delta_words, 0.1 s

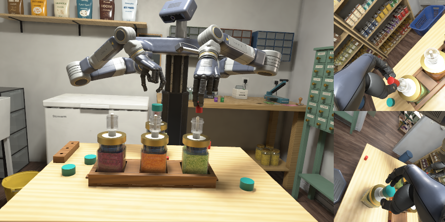R -57 95 935, 0 100 0, 98 0 -21, 39, tips 15 20 124, 24 74 125, 6 74 125, -10 40 66, -21 39 60. L 106 105 701, 0 100 0, 20 0 98, 13, tips 15 -30 125, 24 -57 126, 7 -59 125, -10 -43 56, -22 -42 51. Base. Camera 1187, 1 19 98, 100 -5 0

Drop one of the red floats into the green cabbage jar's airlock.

R right 0 close 1t500501500i500500500m500500500r499500500l500500500 L down 11 away 1 close 12t501488497i498506498m500504498r500501500l501501501
